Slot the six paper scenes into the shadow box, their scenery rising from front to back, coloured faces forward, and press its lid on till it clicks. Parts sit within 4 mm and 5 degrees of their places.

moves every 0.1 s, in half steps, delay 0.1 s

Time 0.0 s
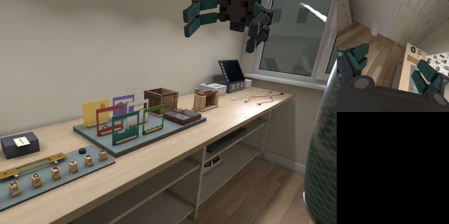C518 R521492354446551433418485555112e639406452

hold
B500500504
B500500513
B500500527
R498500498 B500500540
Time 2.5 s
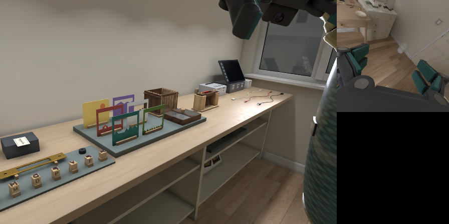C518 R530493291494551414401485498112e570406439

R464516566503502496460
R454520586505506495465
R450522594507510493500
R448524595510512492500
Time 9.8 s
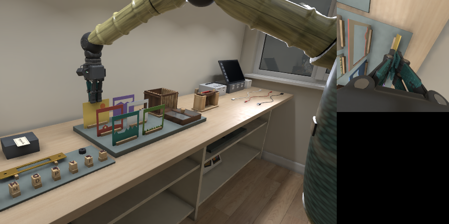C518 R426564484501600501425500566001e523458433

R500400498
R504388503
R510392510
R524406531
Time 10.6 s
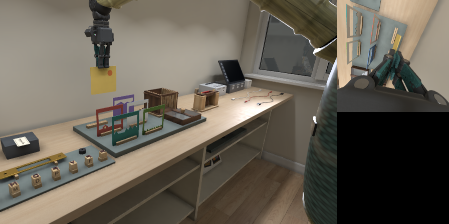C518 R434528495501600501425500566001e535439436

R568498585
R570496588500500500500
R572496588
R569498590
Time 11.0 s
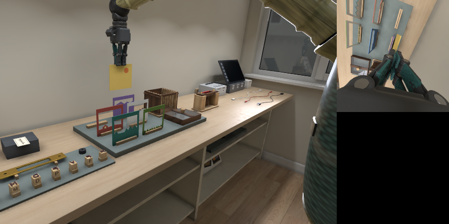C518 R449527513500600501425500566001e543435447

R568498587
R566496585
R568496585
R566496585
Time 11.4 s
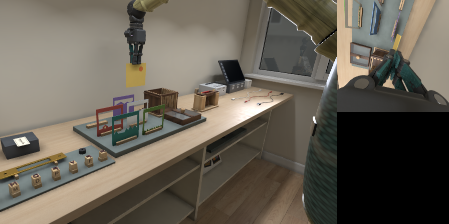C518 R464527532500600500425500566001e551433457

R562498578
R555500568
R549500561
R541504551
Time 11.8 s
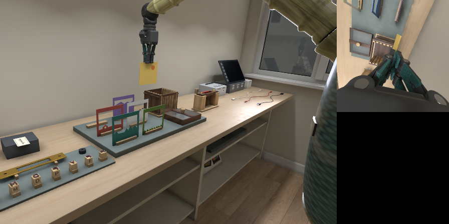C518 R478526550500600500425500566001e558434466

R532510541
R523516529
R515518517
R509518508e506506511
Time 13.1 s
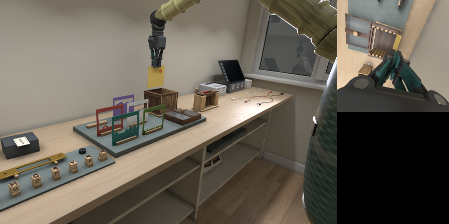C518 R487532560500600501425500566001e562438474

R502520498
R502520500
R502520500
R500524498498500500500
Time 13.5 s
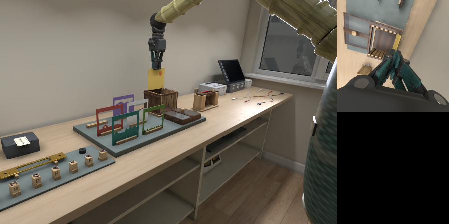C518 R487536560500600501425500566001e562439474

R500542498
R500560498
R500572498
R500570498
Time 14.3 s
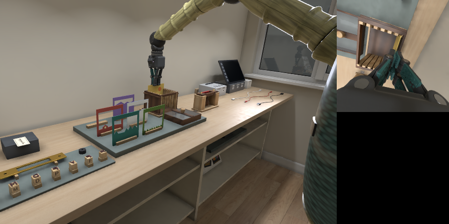C518 R487559560501600500425501566001e558449478

R500508498
hold
hold
R500500500500500500500
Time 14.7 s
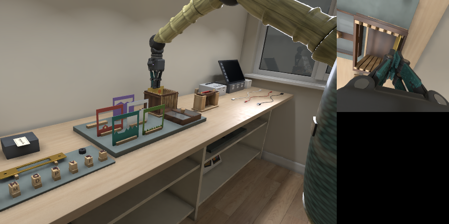C518 R487562560501600500425500567001e557450478

hold
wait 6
R500500500500500500510
hold
R500494498500500500504
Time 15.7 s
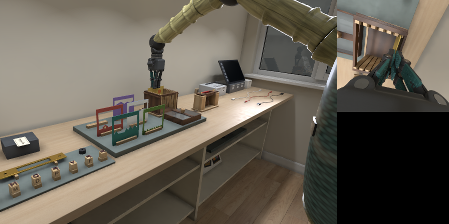C518 R487562560501600500425500567014e557450478

R500478498
R496462491
R476452467
R455454440
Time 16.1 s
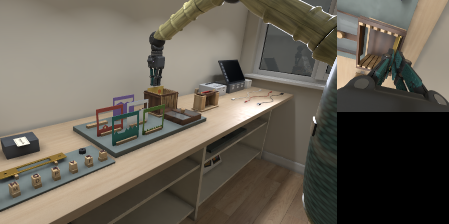C518 R486557559500600500425500567007e558448477

R441472421500500500500
R434490411500500500523
R435502409
R434504411
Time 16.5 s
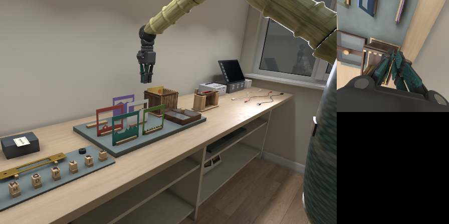C518 R473552542500600500425500566015e552443467

R436502415
R441502421
R447504428500500500500
R454508437
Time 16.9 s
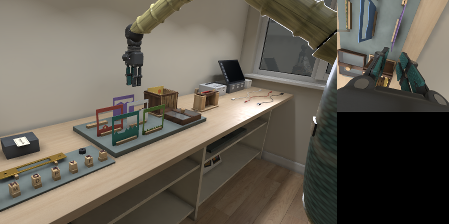C518 R460552524501600500425500567030e544442456

R462510447e480508478
R468514457
R479518471
R488520481
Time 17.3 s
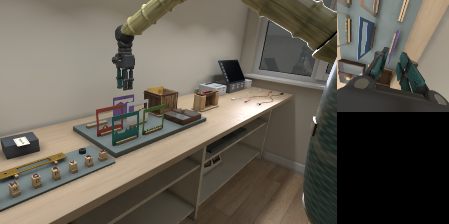C518 R452555514501600500425500567030e539444450

R494518491
R496516497
R500510500
R500506500
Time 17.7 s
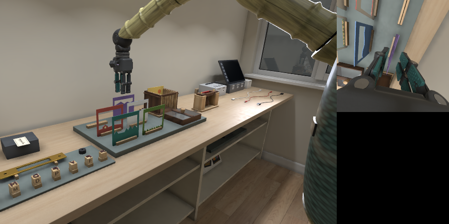C518 R450559512501600500425500567030e537446449

hold
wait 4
R502498500
hold
hold
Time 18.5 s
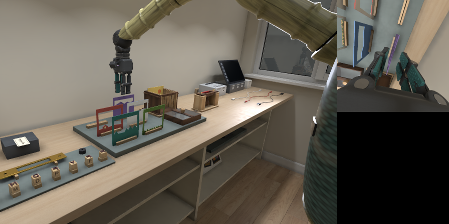C518 R450560512501600500425500567030e537447449

hold
R502512500500500500488
R502524500
R504530501
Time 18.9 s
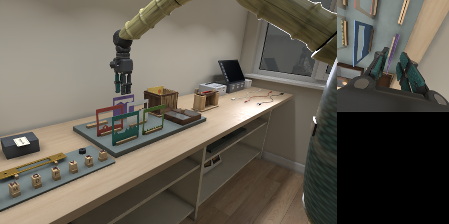C518 R451560512501600500425500567030e537447450

R502524498
R502514498
hold
hold
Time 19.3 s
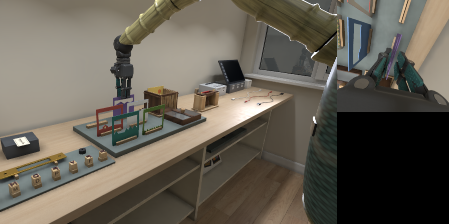C518 R451566512501600500425500567018e536449450

R500500498500500500482
hold
hold
hold
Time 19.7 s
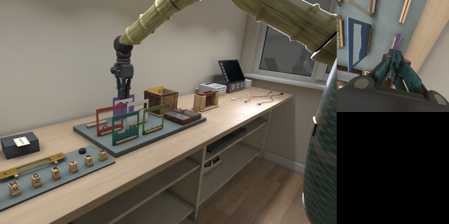C518 R451566512501600500425500567001e536449450

hold
hold
R500478500
R500454500
R500422500
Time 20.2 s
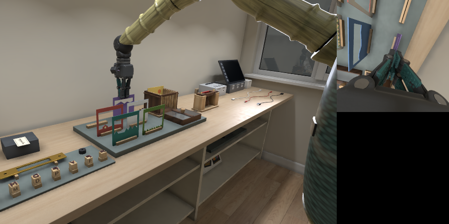C518 R451564512501600500425500567001e536448450

R500400500
R504388503
R508390510
R525406530
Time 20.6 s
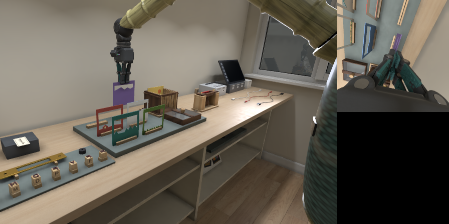C518 R451545513500600500425500566001e540439447

R545428550
R559458569e545476542
R569482580
R573496584
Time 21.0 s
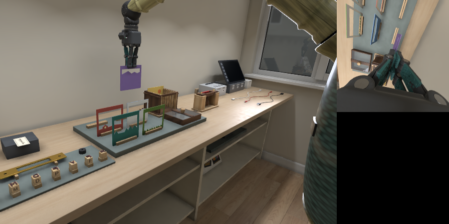C518 R460529523500600500425500566001e548432451

R571500584
R568498579
R563498572
R556500565500500500500
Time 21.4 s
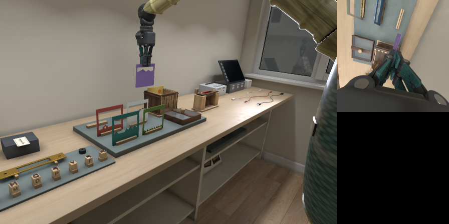C518 R476528540500600500425500566001e557431461

R550504557
R541508547
R533512537
R525516528
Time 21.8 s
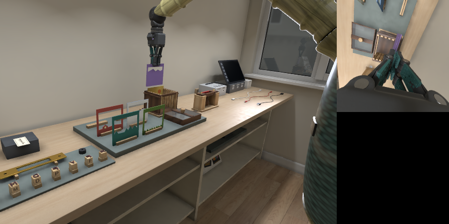C518 R487529553500600499425500566001e563432469

R517518518
R509518508
R502516500
R500510498
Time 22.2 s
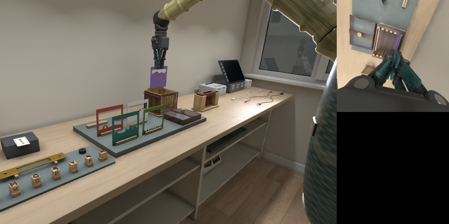C518 R491533558500600500425500566001e564434472

R500504498
hold
hold
R500508500
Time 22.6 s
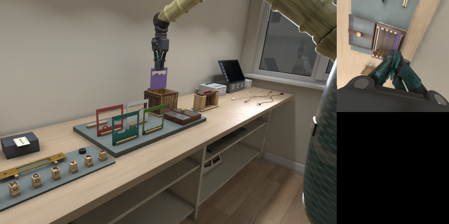C518 R491535558500600500425500566001e564434472

R500516500
R500520500
R500522500
R500540498
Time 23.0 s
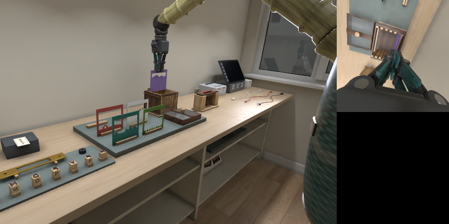C518 R491538558500600500425500566001e563435473

R502560500
R500572500
R500574500e492532519
R502568500502500500500
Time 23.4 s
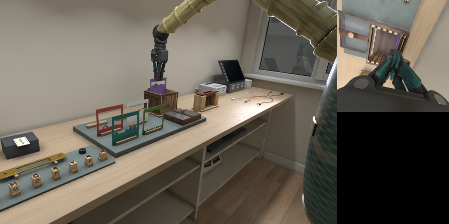C518 R491551558500600499425501567001e561440475

R502554500
R502536498
R500522498
R500510500
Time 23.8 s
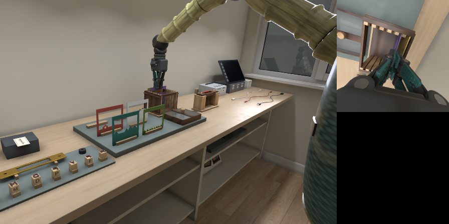C518 R491562558500600500425500567001e560445478

hold
hold
R500500500
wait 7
R500500500500500500510
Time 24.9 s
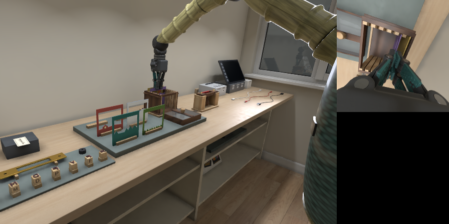C518 R491562558500600500425500566001e559446478

hold
R500496500
R500480498
R498462491
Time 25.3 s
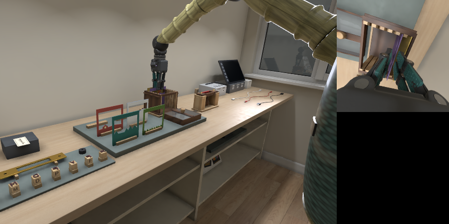C518 R491562558500600500425500567016e559446478

R488448467500500500493
R480450437
R473468413
R469490402500500500523
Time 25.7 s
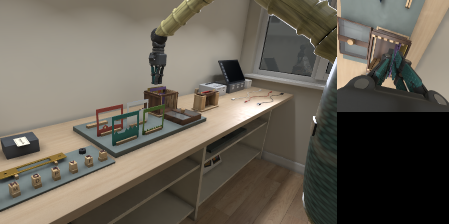C518 R488553549500600500425500566008e560439472

R467502399
R468502397
R470500398e483472443
R469500400e483476445
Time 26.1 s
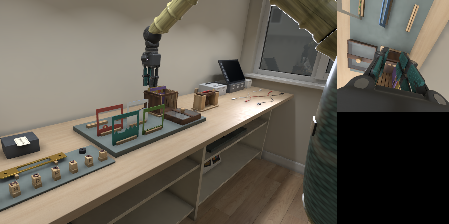C518 R481553527500600500425500567030e555431459

R470502406500500500500e483480445
R474504415e482484449
R477504424e484488456
R479506432e485492462
